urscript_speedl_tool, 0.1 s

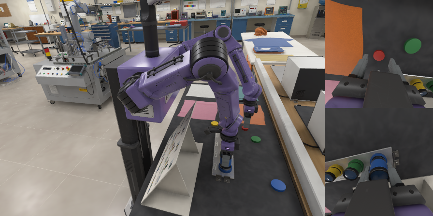R 237 639 618, 0 100 0, -32 0 -95, 47. L 443 655 915, 0 100 0, -32 0 -95, 61. Base. Camera 1502, -4 50 87, 100 7 0

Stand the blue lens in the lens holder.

speedl(in_tool([0.001, 0.001, 0.015, 0.00, 0.00, 0.00]), a=5) # right
rq_move(142) # right
speedl(in_tool([0.001, 0.000, 0.041, 0.00, 0.00, 0.00]), a=5) # left
rq_move(88) # left
set_base([0.000, 0.000, 0.00])
